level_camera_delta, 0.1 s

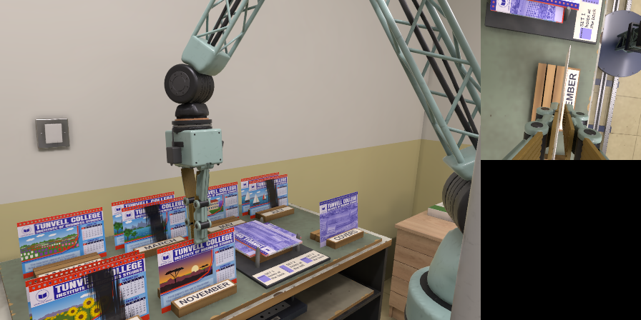R -91 327 762, 6 99 -8, 63 -10 -77, 8. Camera 498, 0 20 98, 100 -2 0

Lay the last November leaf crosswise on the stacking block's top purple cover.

R500500500500500500492
